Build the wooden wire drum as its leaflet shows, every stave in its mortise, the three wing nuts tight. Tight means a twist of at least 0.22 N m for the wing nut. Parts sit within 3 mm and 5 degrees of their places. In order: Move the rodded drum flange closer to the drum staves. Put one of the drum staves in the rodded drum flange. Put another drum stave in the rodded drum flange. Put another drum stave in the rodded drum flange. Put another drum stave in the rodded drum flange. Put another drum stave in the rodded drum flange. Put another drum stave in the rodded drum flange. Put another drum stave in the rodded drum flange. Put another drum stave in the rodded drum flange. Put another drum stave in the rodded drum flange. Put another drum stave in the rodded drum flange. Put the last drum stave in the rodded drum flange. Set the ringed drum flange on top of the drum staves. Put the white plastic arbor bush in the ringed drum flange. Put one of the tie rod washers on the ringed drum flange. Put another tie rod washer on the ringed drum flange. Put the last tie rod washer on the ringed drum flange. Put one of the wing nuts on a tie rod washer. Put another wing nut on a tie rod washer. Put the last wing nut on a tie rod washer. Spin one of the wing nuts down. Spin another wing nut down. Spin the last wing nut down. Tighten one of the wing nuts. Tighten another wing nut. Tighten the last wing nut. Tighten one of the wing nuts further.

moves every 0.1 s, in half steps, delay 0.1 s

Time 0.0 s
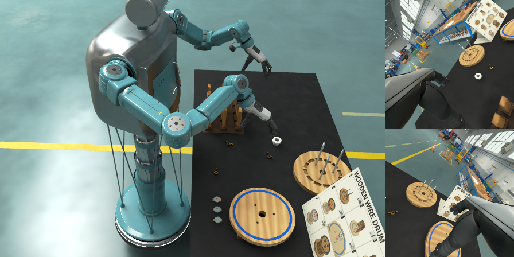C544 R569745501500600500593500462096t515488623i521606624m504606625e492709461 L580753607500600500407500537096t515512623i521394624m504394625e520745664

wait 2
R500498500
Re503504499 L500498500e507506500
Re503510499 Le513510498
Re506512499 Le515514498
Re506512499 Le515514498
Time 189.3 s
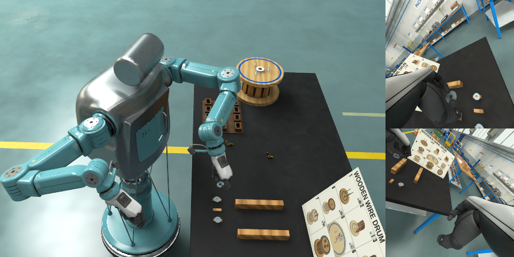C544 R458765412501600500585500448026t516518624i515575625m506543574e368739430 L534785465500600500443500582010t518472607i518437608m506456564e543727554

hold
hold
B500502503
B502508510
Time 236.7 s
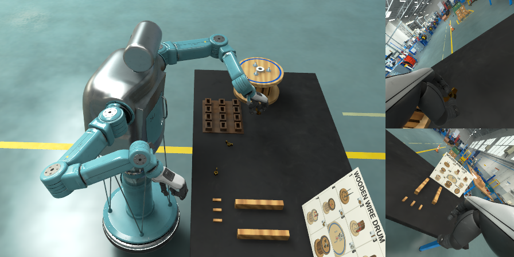C544 R490765438501600501596500471026t516518624i515575625m506543574e398739433 L587794587500600500406500467005t518468607i518441608m506455566e535738647

L512482606499534502500t500496498i501507497m500500497e441494607
L512482606499534502500i501507496e436496597
L513480604500534500500
L511480603500534500500
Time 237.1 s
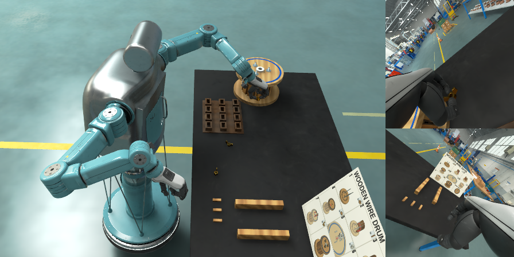C544 R490765438501600501596500471026t515518624i515575625m506543574e398739433 L589790609500600500400500491005t518468607i518441608m507455563e522737667

L510482605500534500500
L512482606500534500500
L512482606500536500500
L513482604500536500500
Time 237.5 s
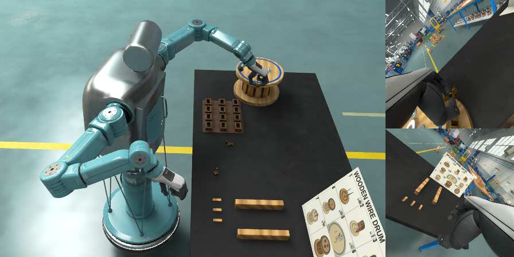C544 R490765438501600501596500471026t515518624i515575625m506543574e398739433 L591786631500600500401500516005t518468607i518441608m507455563e509737679

L511482603500534500500
L511482601501534498500
L510484593501532498500
L510486575501526498500
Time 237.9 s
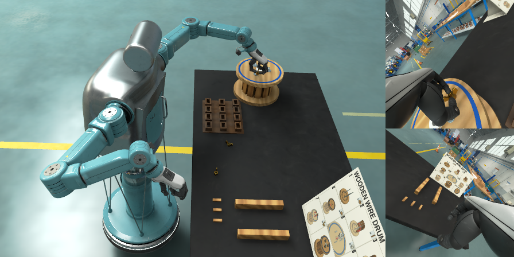C544 R490765438501600501596500471026t516518624i515575625m506543574e398739433 L594782652500600500408500539005t518468607i518441608m507455563e503738682

L505490553502518501500
L502496527502510501500
hold
Lt499497498i501506497
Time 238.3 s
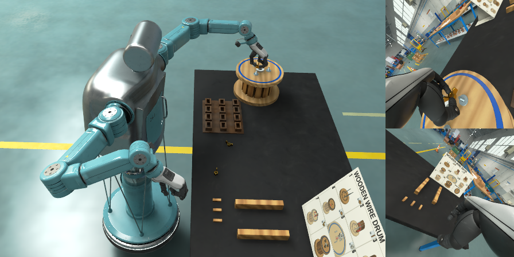C544 R490765438501600501596500471026t516518624i515575625m506543574e398739433 L595781659500600500412500547005t518468607i518441608m507455563e504738682

Lt499499499i501505498
Lt499500499i501504498m500500502
hold
Lm500500503
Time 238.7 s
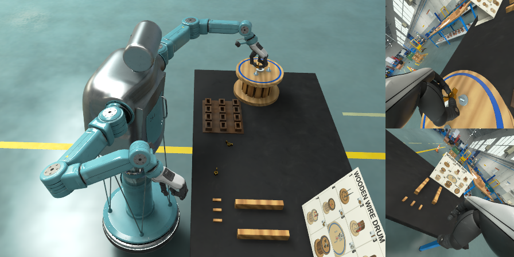C544 R490765438501600500596500471026t516518624i515575625m506543574e398739433 L595781659500600500412500547005t517469607i518441608m507455564e504738682

hold
hold
L499508494
L495516490499500502500
L495516492
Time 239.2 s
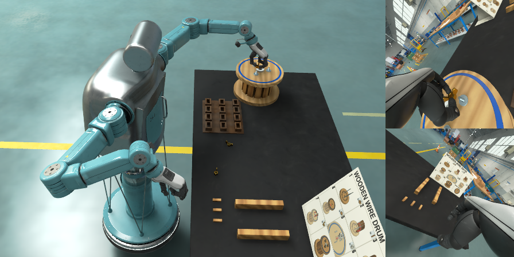C544 R490765438501600500596500471026t516518624i515575625m506543574e398739433 L595781659500600500412500547006t517469607i518441608m507455566e504738682

L499512497
L500510500
L500508500
L500506500
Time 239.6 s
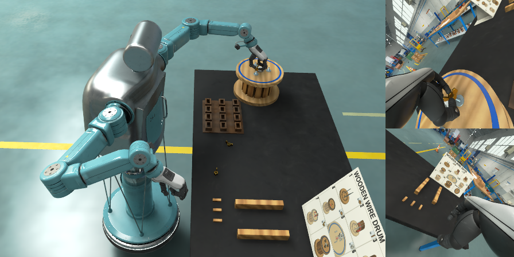C544 R490765438501600500596500471026t516518624i515575625m506543574e398739433 L594785658499600500412500547006t517469607i518441608m506455566e504738682

L500506500
L500508500
L500510500
L500512500
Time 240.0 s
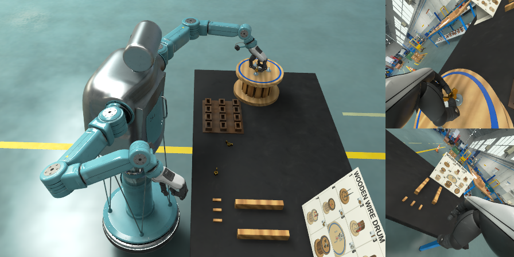C544 R490765438501600501596500471026t515518624i515575625m506543574e398739433 L594786658499600500412500547006t517469607i518441608m506455566e504739682

L500514500498500499500
L500512500
L500508500
L500504500
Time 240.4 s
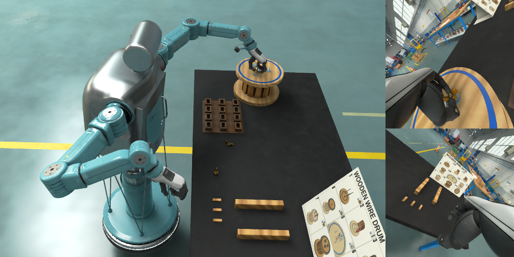C544 R490765438501600500596500471026t515518624i515575625m506543574e398739433 L594789658500600499412500547006t517469607i518441608m507455566e503739682

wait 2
Lt501498499
hold
Lt501499499
Li500503499
Lt500500499i500501500
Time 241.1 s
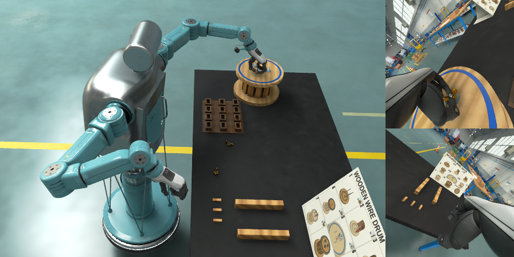C544 R490765438501600500596500471026t515518624i515575625m506543574e398739433 L594789658500600499412500547007t517470607i518440609m507455566e503739682

Lt500501500i500499500
Lt500501500
Lt500502500i500498499
Lt500503500i500498499
Lt499506501i499493499m500500501
Lt499507501i499491500m500501504
Lt500503499m500501505
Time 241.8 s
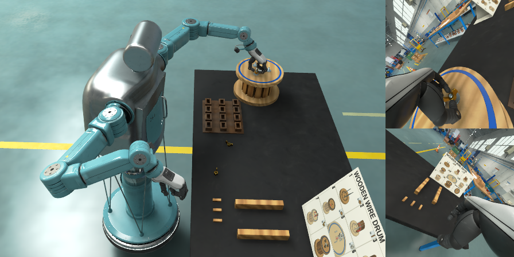C544 R490765438501600501596500471026t516518624i515575625m506543574e398739433 L594789658500600499412500547014t517475607i518435607m507456567e503739682

Lt500500499m500500505
L500496500m500500504
L500478500
L498458496
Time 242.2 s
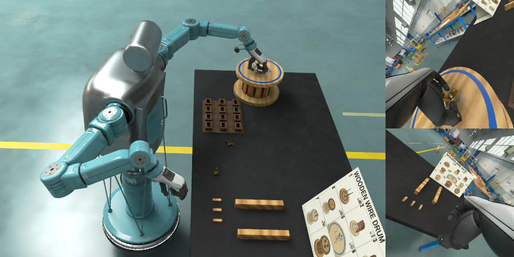C544 R490765438501600500596500471026t515518624i515575625m506543574e398739433 L594788658500600499412500547018t517476606i517430608m506456573e503739682

L490460475
L479474450
L469498424502498501500
L462516409
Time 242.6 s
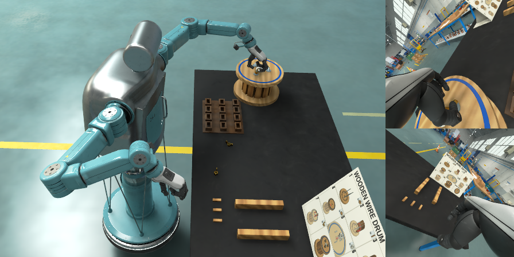C544 R490765438501600500596500471026t515518624i515575625m506543574e398739433 L590782648500600500411500546018t517476606i517430608m506456574e502738683

L459524399500498500500
L459526399e504498500
L459528399498498499500e513496494
L459526399
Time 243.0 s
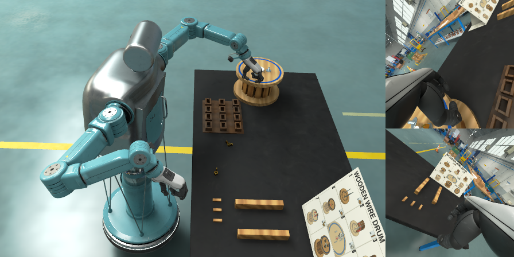C544 R490765438501600500596500471026t516518624i515575625m506543574e398739433 L582787628500600500411500545018t517476606i517430608m506456574e503738683

L458528401499496502500
L458528401
L461528400
L461526400500498500500
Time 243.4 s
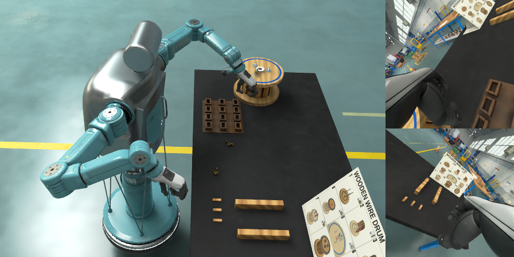C544 R490765438501600500596500471026t515518624i515575625m506543574e398739433 L573793607500600500410500543018t517476606i517430608m506456574e510739678

L459526399
L459526399500498500500e560504445
L459528399e562508435
L461526400498496499500e560510429
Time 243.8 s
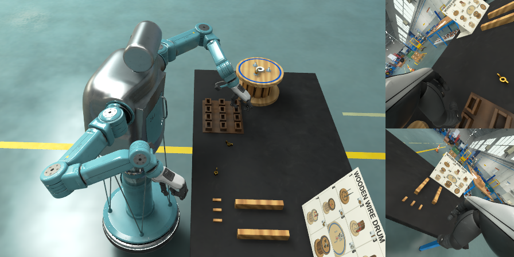C544 R490765438500600500596500471026t515518624i515575625m506543574e398739433 L566798588500600500409500542018t517476606i517430608m506456574e519740670

L458528401
L458528401500498500500
L459526399500498500500
L459526399e543522397
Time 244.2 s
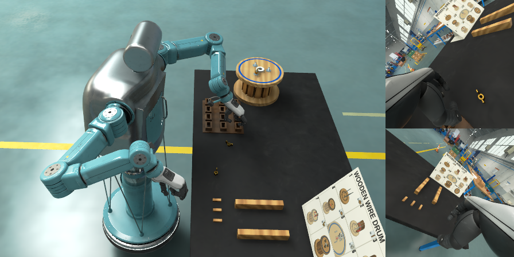C544 R490765438500600500596500471026t516518624i515575625m506543574e398739433 L556804565500600500408500540018t517476606i517430608m506456574e534745648

L458528401500498500500e535524394
L459528402500498500500e526524389
L459528399500498500500e517528388
L459526399500498500500e507526387
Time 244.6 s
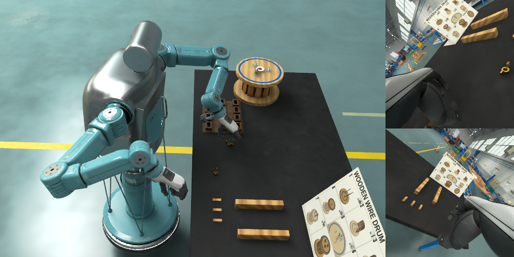C544 R490765438500600500596500471026t516518624i515575625m506543574e398739433 L548809547500600500408500539018t517476606i517430608m506456574e539749631

L458526401e496528389
L459528402500498500500e488528394
L460530405e480528396
L465532412498498499500e475526407
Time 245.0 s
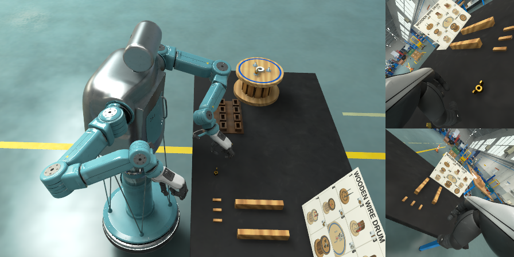C544 R490765438500600500596500471026t516518624i515575625m506543574e398739433 L540815526500600501407499537018t517476606i517430608m506456574e539754607

L476534440498498499500
L487534468
L495522490
L499508497
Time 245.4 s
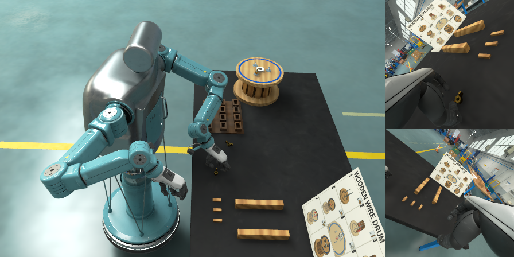C544 R490765438501600500596500471026t516518624i515575625m506543574e398739433 L535822515500600500407500536018t517476606i517430608m506456574e534760593

hold
hold
L500514500
L500528500
L500532500
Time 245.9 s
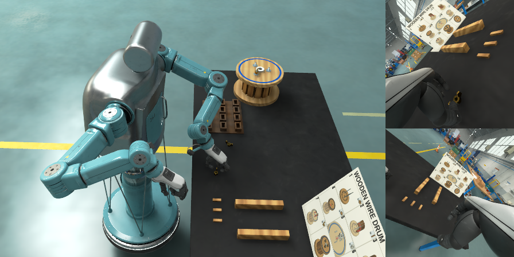C544 R490765438501600500596500471026t516518624i515575625m506543574e398739433 L535823515500600500407500536018t517476606i517430608m506456574e534761593

L500524500
L500516500
L500510500
hold
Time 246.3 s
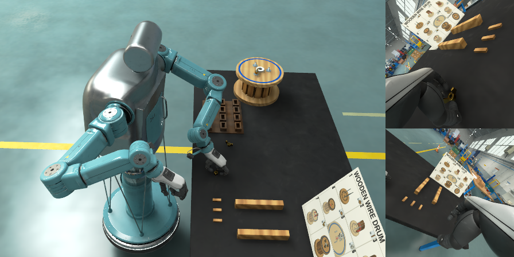C544 R490765438501600500596500471026t515518624i515575625m506543574e398739433 L535829515500600500407500536018t517476606i517430608m506456574e533764593

Lm500500501
hold
hold
Lt501495500i500505500
